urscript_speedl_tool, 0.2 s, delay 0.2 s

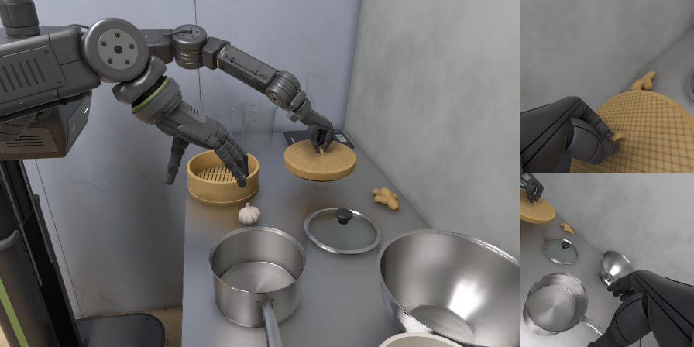R -73 273 478, 0 100 0, 99 0 15, 81, tips 13 -10 103, 18 89 104, 3 90 105, -11 90 102, -24 88 86. L 175 455 960, 8 100 2, -99 9 -15, 1, tips 14 -33 104, 14 -46 106, 4 -46 105, -11 -39 102, -23 -41 92. Camera 570, 1 49 87, 100 -2 0

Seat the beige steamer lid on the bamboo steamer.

speedl(in_tool([0.000, 0.000, 0.000, 0.00, 0.00, 0.00]), a=5) # right
rq_move(0) # right
set_thumb([0.000, 0.000, 0.000]) # right
set_index([0.000, 0.000, 0.000]) # right
set_middle([0.000, 0.000, 0.000]) # right
set_ring([0.000, 0.000, 0.000]) # right
set_little([0.000, 0.000, 0.000]) # right
speedl(in_tool([-0.012, 0.176, -0.089, 0.00, -0.01, -0.11]), a=5) # left
rq_move(255) # left
set_thumb([0.000, 0.000, 0.000]) # left
set_index([0.000, 0.000, 0.000]) # left
set_middle([0.000, 0.000, 0.000]) # left
set_ring([0.000, 0.000, 0.000]) # left
set_little([0.000, 0.000, 0.000]) # left
